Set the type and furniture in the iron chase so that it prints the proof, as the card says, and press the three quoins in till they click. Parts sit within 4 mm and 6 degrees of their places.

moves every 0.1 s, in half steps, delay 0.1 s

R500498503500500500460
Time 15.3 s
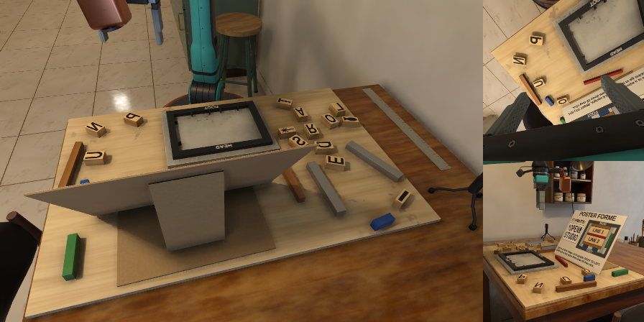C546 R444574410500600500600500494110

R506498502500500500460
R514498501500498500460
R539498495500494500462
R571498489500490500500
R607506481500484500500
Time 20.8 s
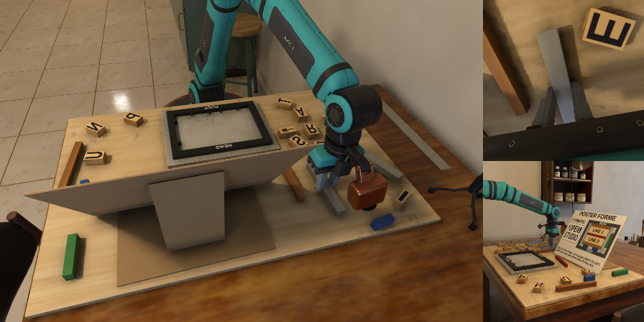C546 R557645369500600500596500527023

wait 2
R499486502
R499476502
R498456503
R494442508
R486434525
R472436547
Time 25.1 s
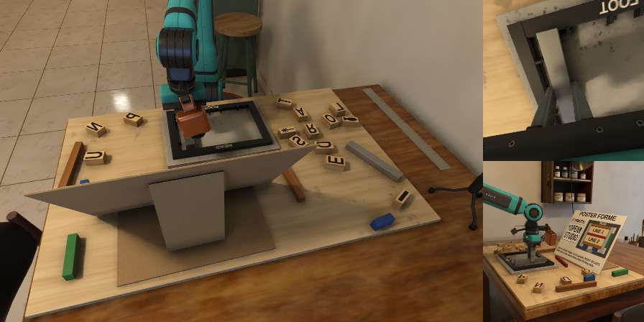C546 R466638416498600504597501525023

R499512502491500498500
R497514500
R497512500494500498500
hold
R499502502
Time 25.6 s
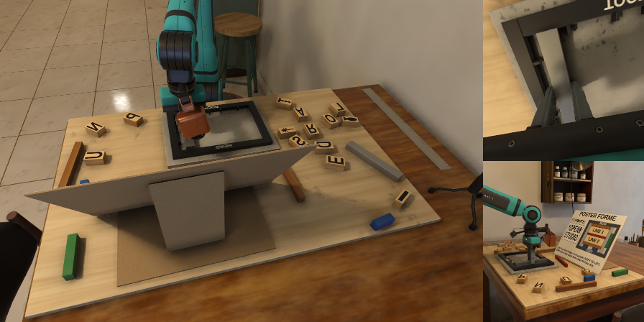C546 R465641416499600500597501525023

hold
hold
hold
R499498502499500502510
R499498502499500502505
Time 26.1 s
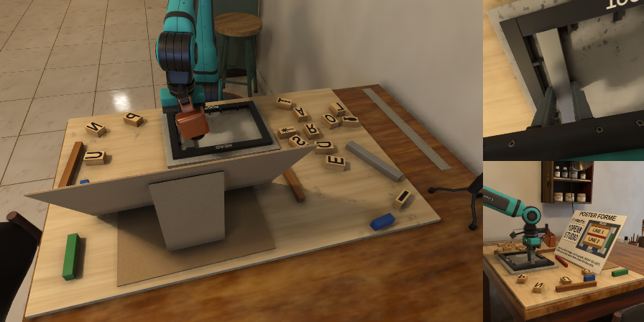C546 R465641416500600500597501525026

hold
R502498501500500500500
hold
hold
R499498502
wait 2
R500488503
R502478501
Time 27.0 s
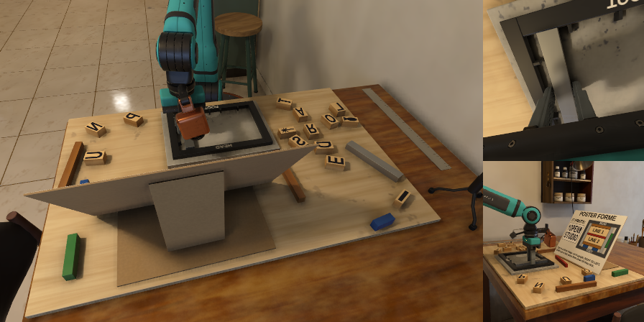C546 R465641416499600499597501525028

R504462501
R513454500500498500500
R536454495500496500500
R567460488500494500512
R603474481500490500500
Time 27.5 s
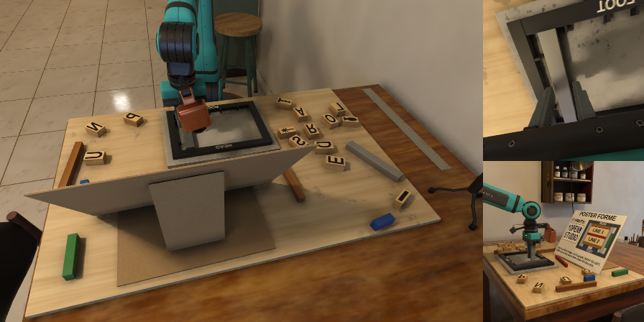C546 R467635416499600499597501526028

R629486476500488500500
R647494472501486498500
R656498473501486498500
R660498471500486497500
R660498471500486497500
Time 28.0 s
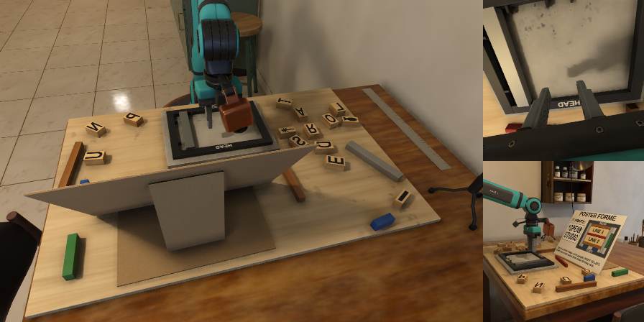C546 R492632411499600500594501533040

R660498471500484497500
R660500471501484498500
R660500471501484498500
R660498471500486497500
R659498470500486497500
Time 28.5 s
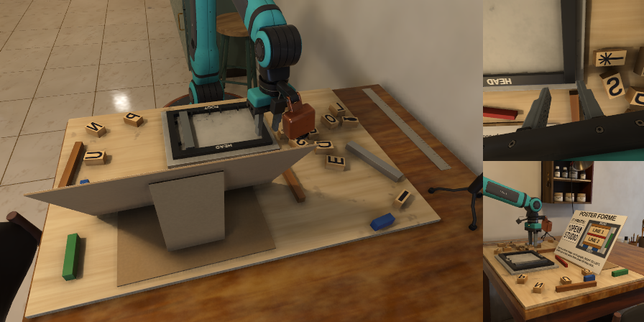C546 R525632406499600500590501543040

R659498470500486497500
R659498470500486497500
R659498470500484497500
R657498472500484497500
R657498472501484498500
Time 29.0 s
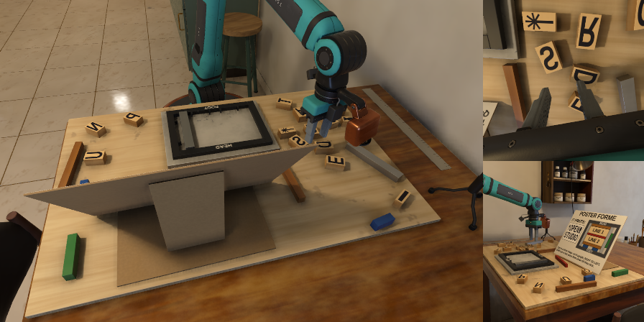C546 R557632400499600500585501552040

R655498472501486498500
R646498473501486498500
R623498478500490497500
R592498485500492497500
R554498491
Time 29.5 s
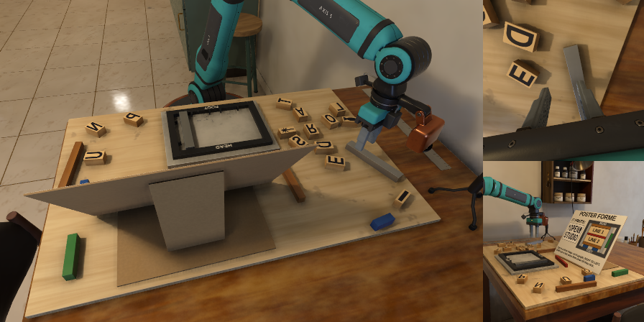C546 R588632395499600500580501561040

R526498495
R508496499
hold
hold
hold
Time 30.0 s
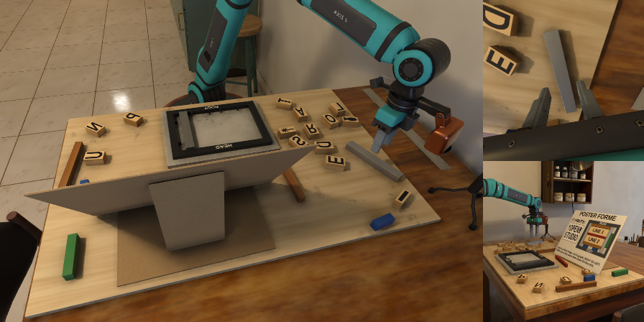C546 R595632393500600500578500562040

R498510503500498500500
R498522503
R498534503
R499538502
R499536502
R499532502
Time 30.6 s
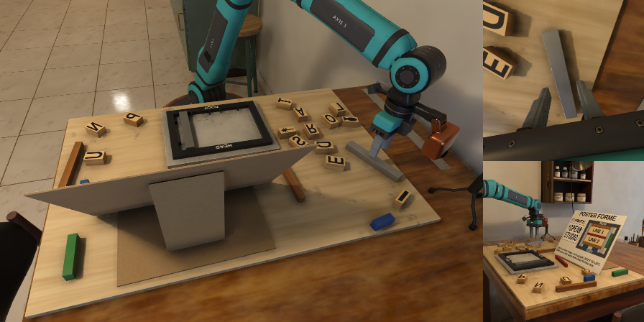C546 R595637394500600500578500563040

R499530502
R498526503
R499518502
R499510502
hold
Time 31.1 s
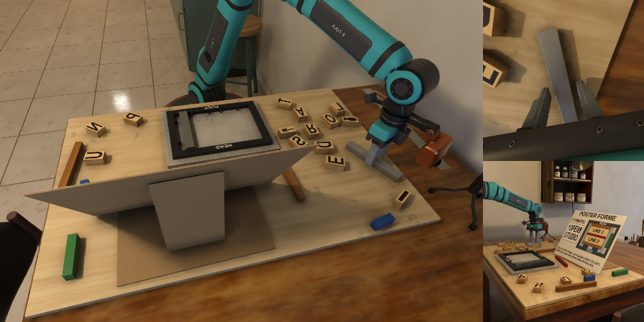C546 R595643394500600500578500563040

hold
hold
R498496503500500500469
hold
hold
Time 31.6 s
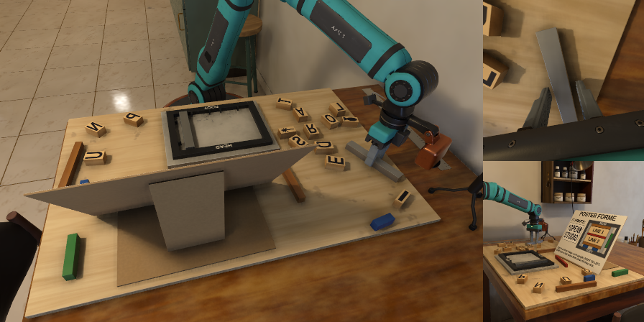C546 R595644393500600500578500563028

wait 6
R496496502
hold
hold
R499486502
R499474502
R499456502
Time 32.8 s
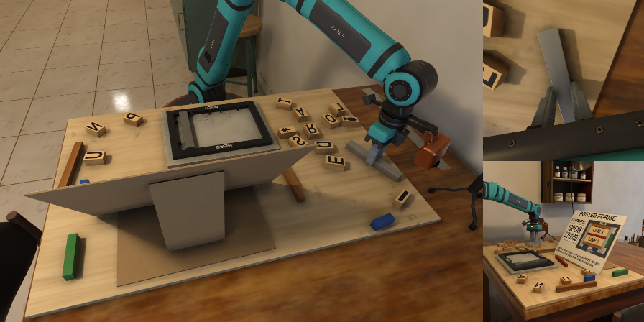C546 R595644394500600500578500563023

R494442505
R476434512500504500500
R453436522500508500500
R416450537500512500500
R387466552502516501500
